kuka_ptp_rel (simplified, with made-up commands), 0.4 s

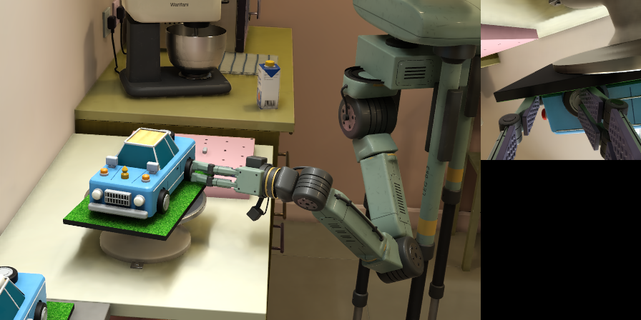R joints -95 39 55 120 -107 -68 52, 673 155 984, 73 -68 -7, 67 70 24, 48. Torso joints 612. Base. Camera 1087 1669 1662, -29 -88 -38, -96 29 5

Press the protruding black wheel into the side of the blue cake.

PTP_REL {A1 -2.15, A2 3.22, A3 -0.70, A4 1.84, A5 -2.38, A6 -2.15, A7 -1.63}
GRIP(26.2)
SET_torso({t1 0.8})
